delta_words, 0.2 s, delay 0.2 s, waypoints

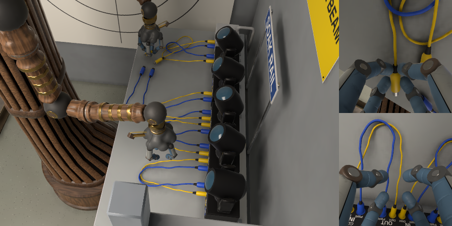R -11 1232 655, 9 100 0, 66 -6 75, 43, tips 0 -31 179, 32 0 179, 1 31 179, -31 0 179. L -83 1347 1357, 1 100 0, 98 -1 -18, 20, tips 0 17 177, 17 -1 177, 1 -22 177, -22 1 177. Base. Camera 1391, 1 82 57, 100 -2 0

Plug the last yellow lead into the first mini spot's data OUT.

R right 0 tipaway 0 close 1t500501499i500501500m500500500r500500500 L right 52 up 55 near 27 tipnear 2 ccw 29 close 15t500493496i487503493m498511494r511497495 B500500500
